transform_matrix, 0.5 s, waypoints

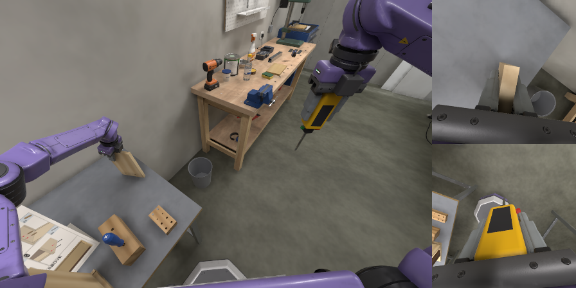R 433 -291 520, 1 0 -100, -12 -99 0, 46. L 626 458 165, 9 33 -94, 97 -24 0, 19. Base. Camera 130 -6 761, 67 -5 -74, -8 -100 0
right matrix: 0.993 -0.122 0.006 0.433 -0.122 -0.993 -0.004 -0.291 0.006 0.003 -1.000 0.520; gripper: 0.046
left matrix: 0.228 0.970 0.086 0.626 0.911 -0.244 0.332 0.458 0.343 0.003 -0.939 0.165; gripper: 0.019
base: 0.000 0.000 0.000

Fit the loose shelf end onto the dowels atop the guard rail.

right matrix: 0.993 -0.122 0.006 0.432 -0.122 -0.993 -0.004 -0.291 0.007 0.003 -1.000 0.521; gripper: 0.036
left matrix: 0.227 0.970 0.088 0.627 0.912 -0.243 0.330 0.458 0.342 0.006 -0.940 0.247; gripper: 0.000
